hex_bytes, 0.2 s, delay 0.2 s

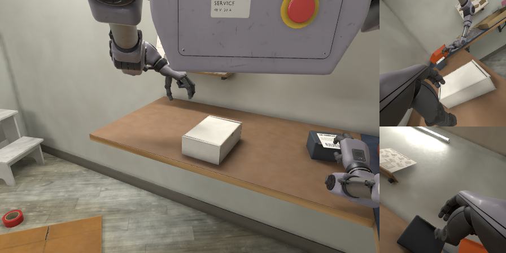R 519 441 785, 20 43 88, 9 -90 42, 26, tips 15 27 124, 22 68 125, 5 69 125, -11 40 66, -27 38 59. L -32 344 1037, 23 97 -7, -93 24 29, 73, tips 15 -3 124, 24 -90 126, 5 -91 125, -11 -40 66, -27 -38 60. Base. Camera 1350, 1 42 91, 100 -2 0

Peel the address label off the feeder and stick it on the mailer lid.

7FE829875800800800B8C8008008008008008008008008008008008008008008008008008008008008003E5800800800800800800800800800800800800800800800800800800
